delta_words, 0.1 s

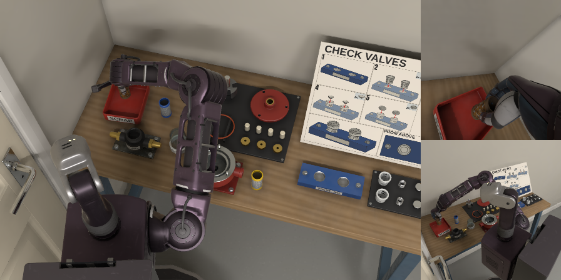R -310 1327 971, 0 100 0, -28 0 96, 24, tips 13 20 104, 18 57 105, 3 57 105, -11 50 102, -23 52 92. Base. Camera 1425, -4 86 51, 100 4 0

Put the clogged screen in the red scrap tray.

R right 0 tipaway 0 close 15t500517495i499490497m500493498r500500500l500500500 B500500500
